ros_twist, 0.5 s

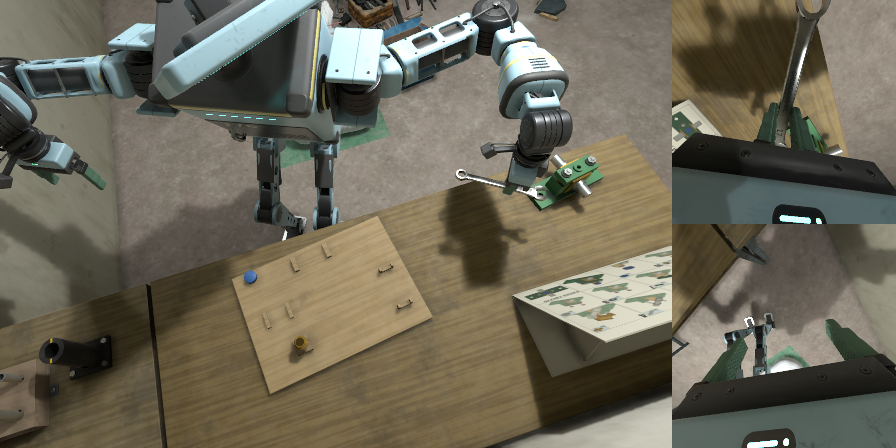R 353 -356 247, 0 0 -100, 0 -100 0, 110. L 184 624 133, 0 0 -100, -98 19 0, 18. Base. Camera 705 358 973, -40 -14 -91, -16 98 -8

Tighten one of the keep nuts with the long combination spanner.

right_twist: {linear: {x: 0.000, y: 0.000, z: 0.000}, angular: {x: 0.00, y: 0.00, z: 0.00}}
right_gripper: {position: 0.110}
left_twist: {linear: {x: -0.096, y: 0.110, z: -0.028}, angular: {x: 0.00, y: -0.01, z: 0.65}}
left_gripper: {position: 0.008}
cmd_vel: {linear: {x: 0.000, y: 0.000}, angular: {z: 0.000}}
